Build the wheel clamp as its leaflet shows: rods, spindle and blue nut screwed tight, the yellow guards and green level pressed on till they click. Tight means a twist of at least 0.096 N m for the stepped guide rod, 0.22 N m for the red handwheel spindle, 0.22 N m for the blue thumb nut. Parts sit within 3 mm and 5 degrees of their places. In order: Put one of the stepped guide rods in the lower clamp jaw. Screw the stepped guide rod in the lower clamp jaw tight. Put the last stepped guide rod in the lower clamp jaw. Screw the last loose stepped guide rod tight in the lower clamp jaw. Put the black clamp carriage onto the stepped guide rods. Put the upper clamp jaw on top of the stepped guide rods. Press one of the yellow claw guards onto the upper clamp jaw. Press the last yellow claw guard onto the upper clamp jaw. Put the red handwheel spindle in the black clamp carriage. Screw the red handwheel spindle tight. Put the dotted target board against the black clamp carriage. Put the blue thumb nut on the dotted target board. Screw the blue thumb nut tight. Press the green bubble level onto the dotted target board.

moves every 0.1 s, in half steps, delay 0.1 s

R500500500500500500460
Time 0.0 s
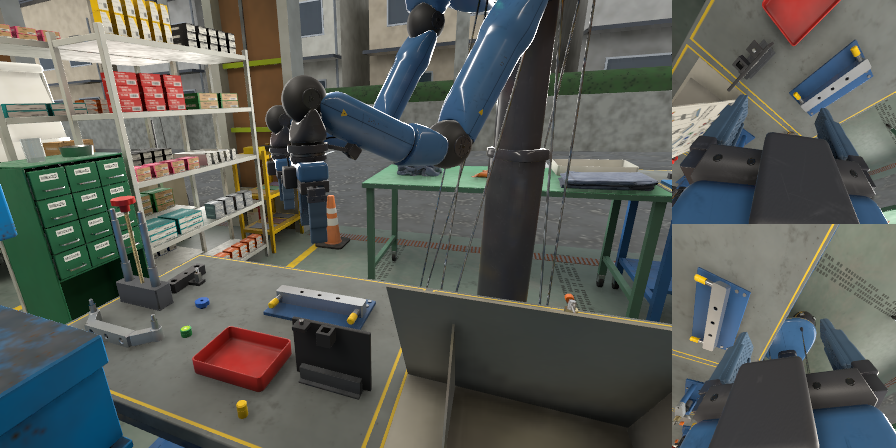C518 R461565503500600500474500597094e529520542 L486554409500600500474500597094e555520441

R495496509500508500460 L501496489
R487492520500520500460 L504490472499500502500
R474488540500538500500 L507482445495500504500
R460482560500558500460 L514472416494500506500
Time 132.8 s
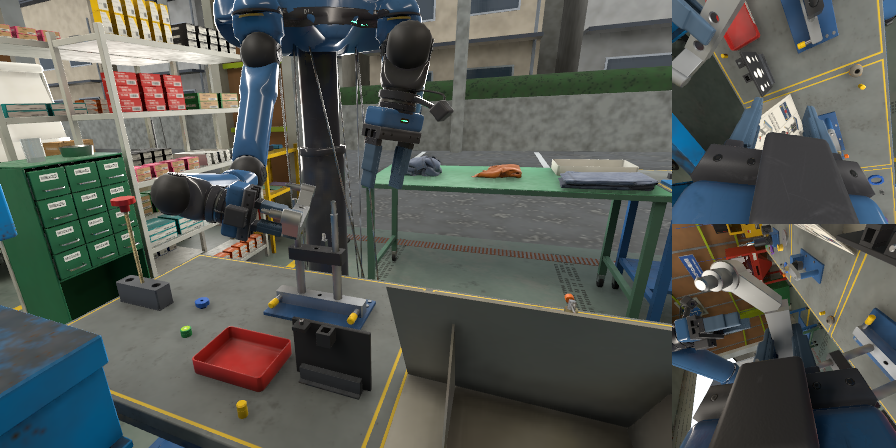C518 R481549407596527495473596500024e438539489 L515534412480598499585519549056e539505488

L375478518487566506500
R502496501 L392490521489554507500
L414502518491542506500
L443520513493526503500
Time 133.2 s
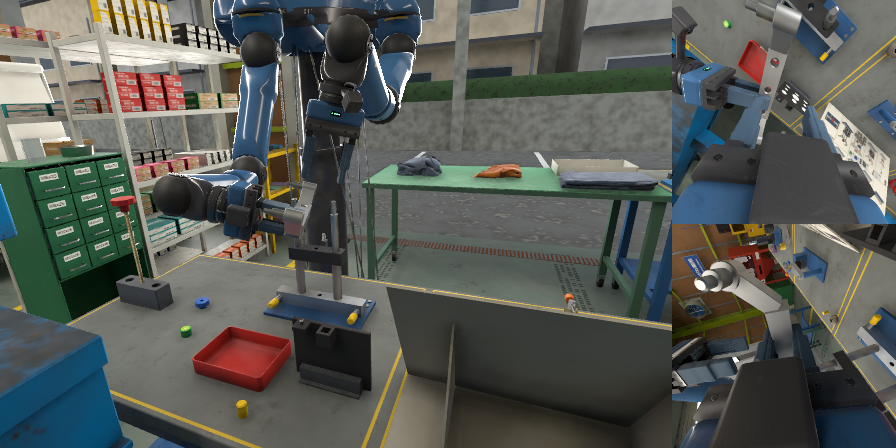C518 R482549407596526496474597501024e439539488 L491531415476597501597524509056e527499488

L468532506496512502500
L486524503
hold
hold
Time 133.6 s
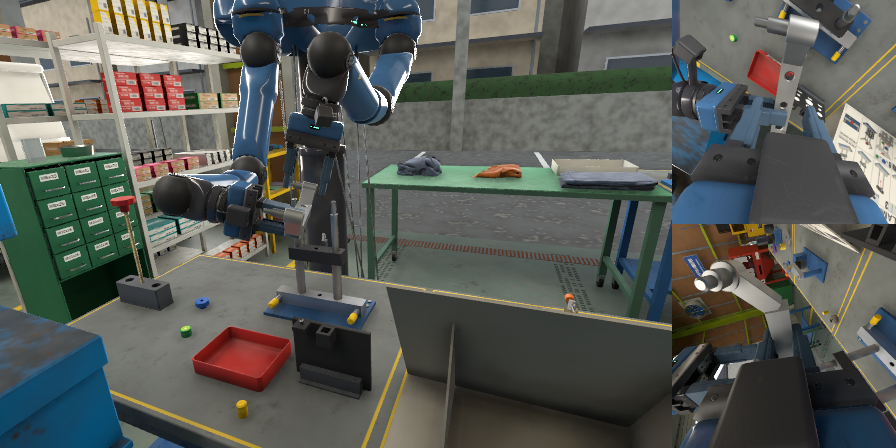C518 R482549407596526496474597501024e439539488 L483536417474597501597526496056e523500489

hold
hold
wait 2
L501498503
hold
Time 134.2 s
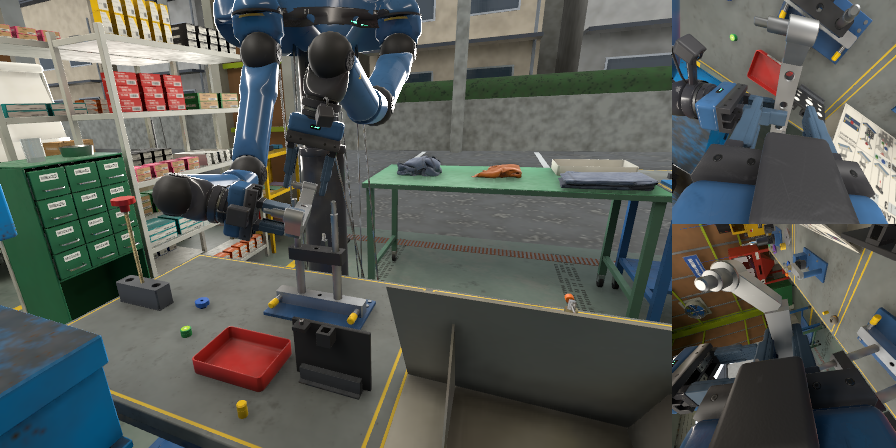C518 R482549407596526496474597501024e439539488 L483536417474597501596526496056e523500489

hold
hold
L496518500500500500492
L492540498498500499500
L489548498
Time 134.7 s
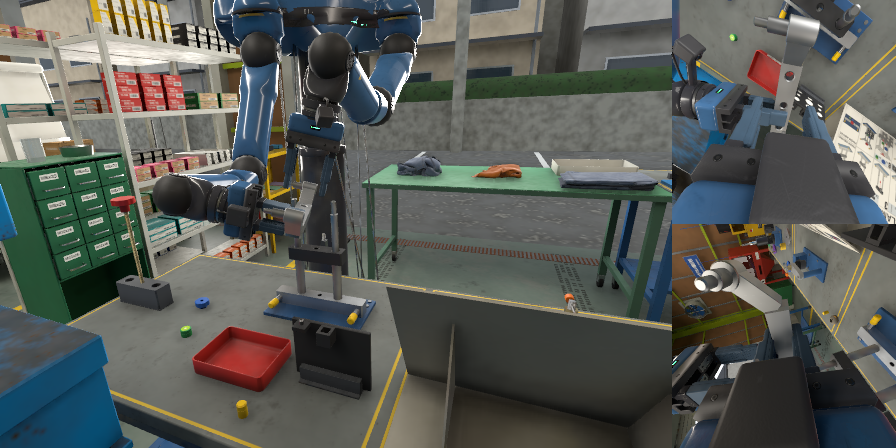C518 R482549407596526496474597501024e439539488 L482537417474597501597526496056e523500489

L488546500
L490540501
L492534502
L495520501
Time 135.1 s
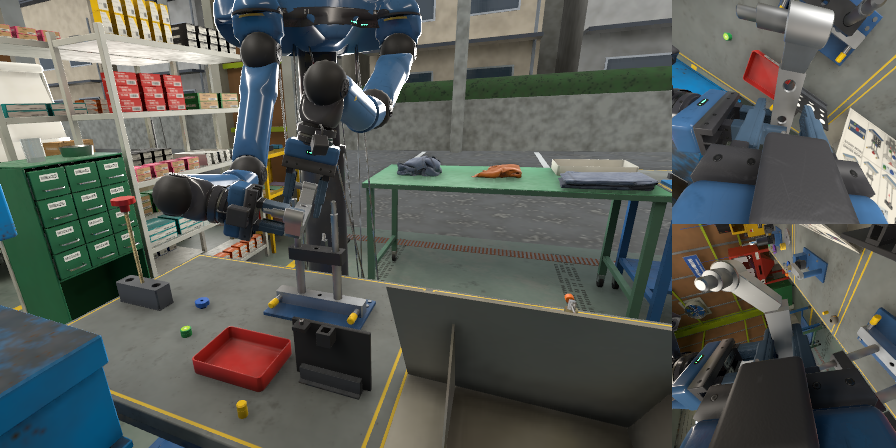C518 R482549407596526496474597501024e439539488 L480547416475597501597525496048e522502491

hold
hold
L501498503500500500460
L501498503501500498460
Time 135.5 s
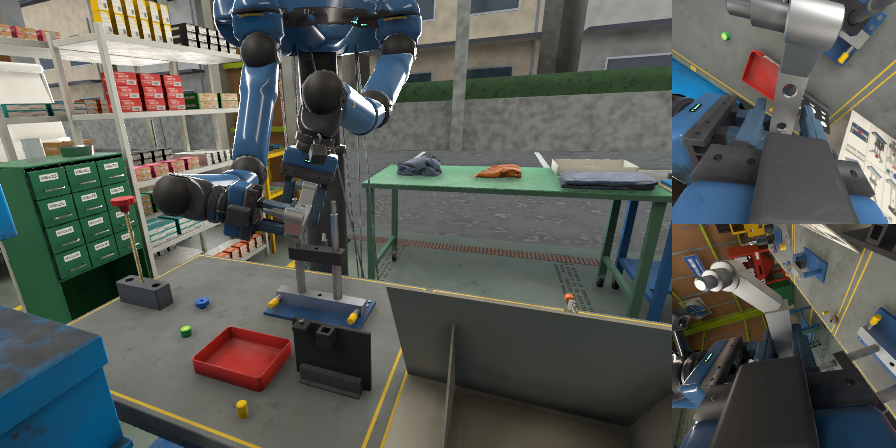C518 R482549407596526496474597501024e439539488 L479550416475597500597525496048e522502491

L499498502500500500460
L500498500500500500460
hold
hold
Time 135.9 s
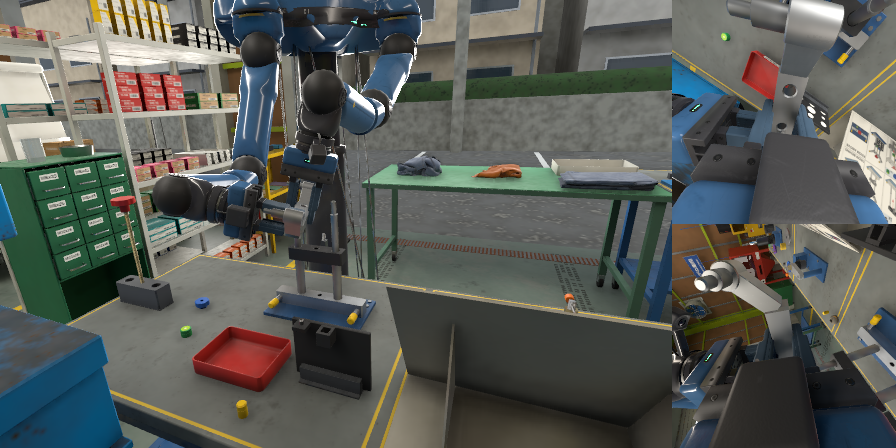C518 R482549407596526496474597501024e439539488 L479550416475597501597525496030e522502491

hold
hold
hold
hold
R499498502500500500520
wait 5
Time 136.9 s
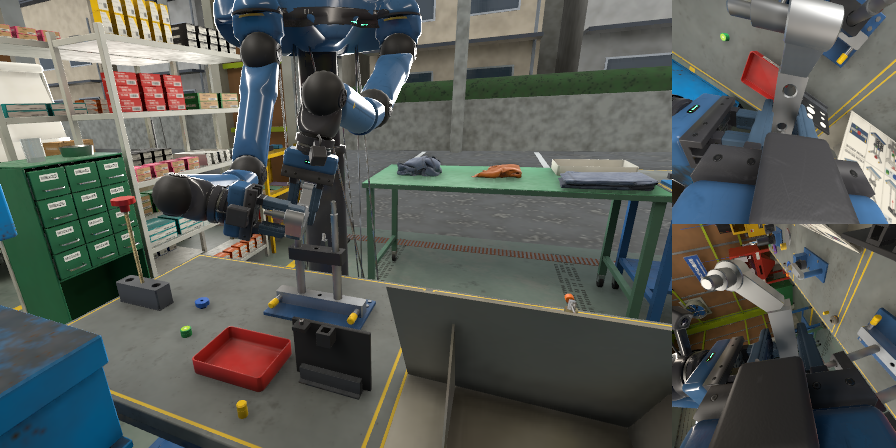C518 R482549407596526495474597501042e439539488 L480551416475597501597525496030e522502491

R489496503
R466490503
R444484504
R427480505
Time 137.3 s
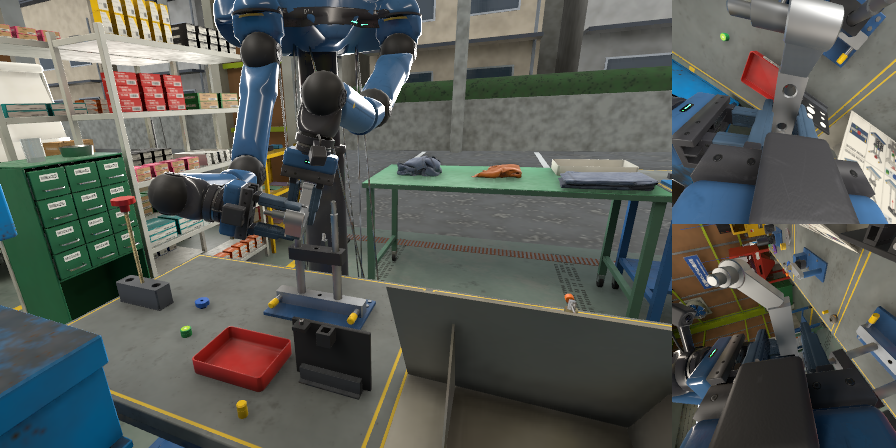C518 R480548407596526496474597501044e437539488 L480551416475597501597525496030e521502491

R420472501 L500492504500494500500
R418464493500502500500 L502486508500482500500
R419454484500504500500 L504478512498466499500
R416446477498504499500 L507466519498448499500
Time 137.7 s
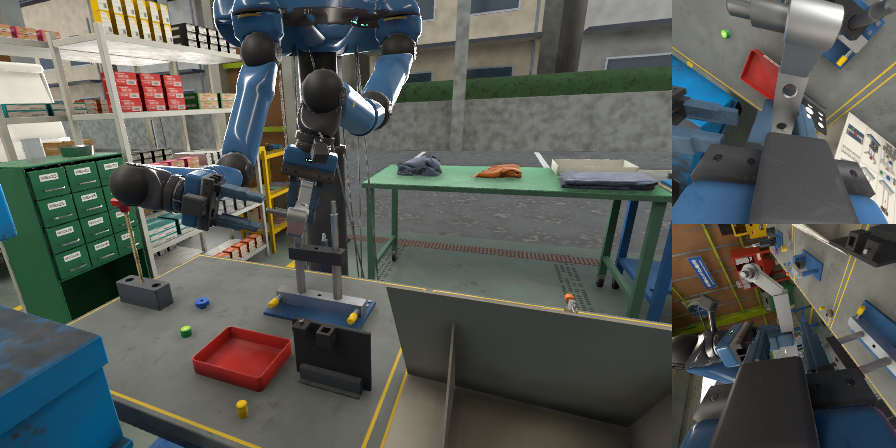C518 R461542406596526495474597501044e430536485 L480549417475597500597525502030e522504492

R426450479498504499500 L509456524500436500500
R448464485498504499500 L510454527503430499500
R472480492 L510456527503432499500
R490492497 L509460524501438498500
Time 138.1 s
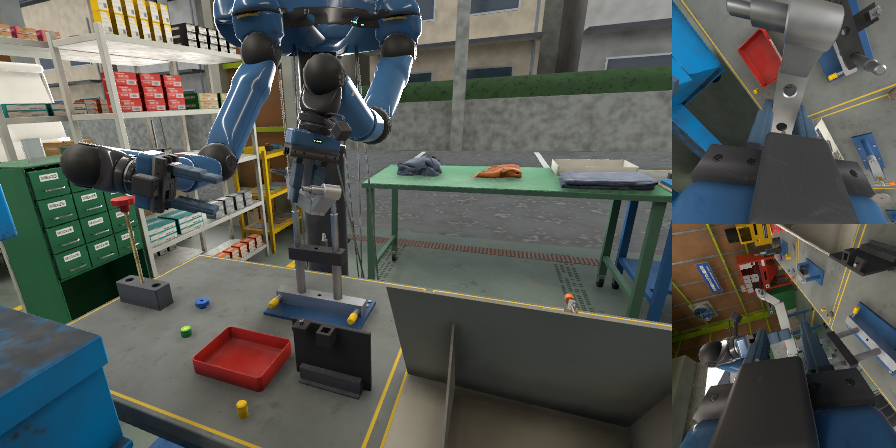C518 R446532402596525491475597501044e422529479 L481541422478597489586524545030e522513498

L509468517501452498500
R502498501 L505480510500470500500
L503488507500484500500
hold
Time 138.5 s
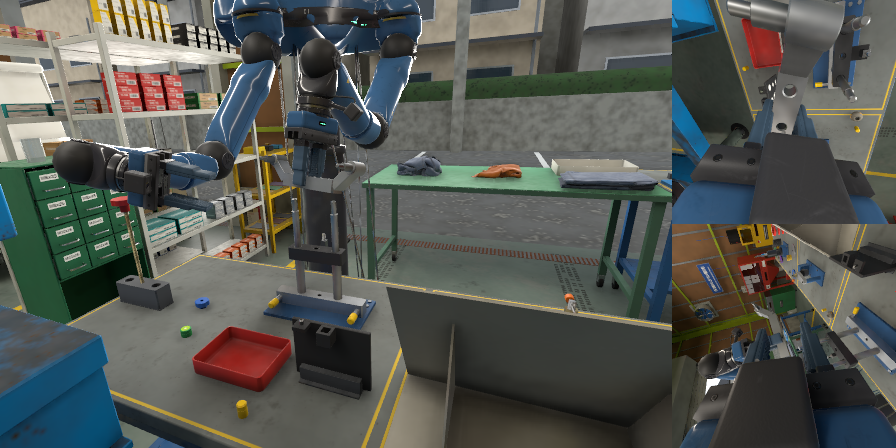C518 R445531402596525491475597501044e421528479 L483535425484597482564524573030e521516500

hold
hold
B496501500
B485504500
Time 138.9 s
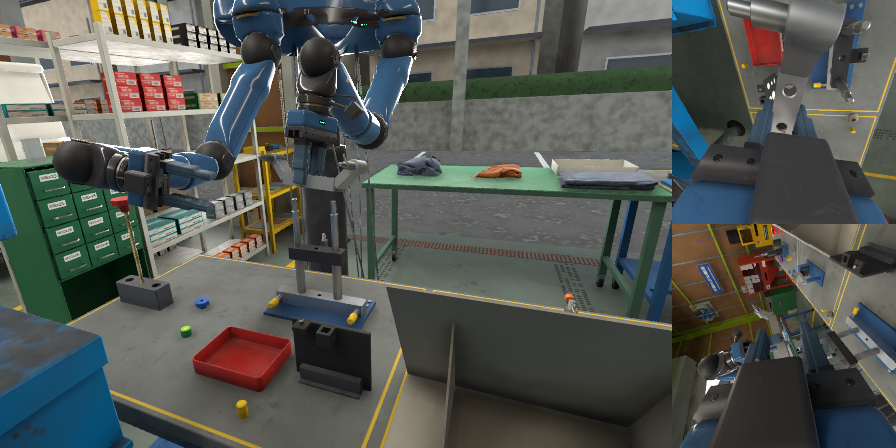C518 R445531401596525491475597501044e421528479 L483535426485597482562523575030e520516501

B469509500
B457513500
B451514500
B453514500
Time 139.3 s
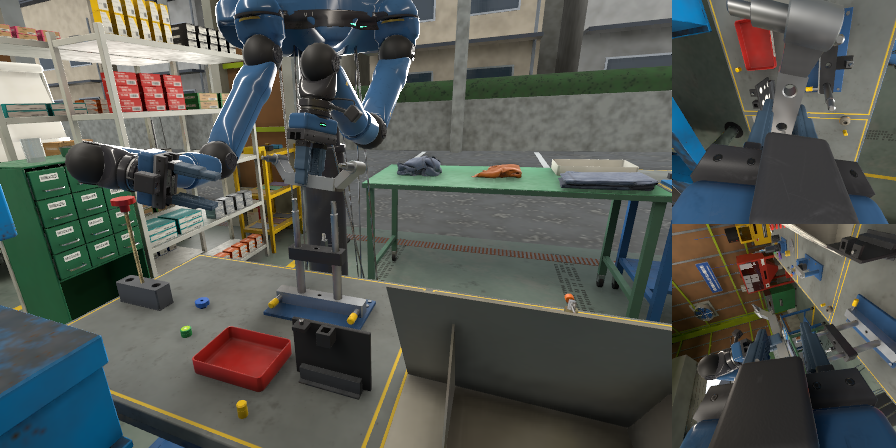C518 R444533412596525492475597502044e421528491 L483536436485597483562523575030e520516513

B461511500
B475507500
B490503500
hold
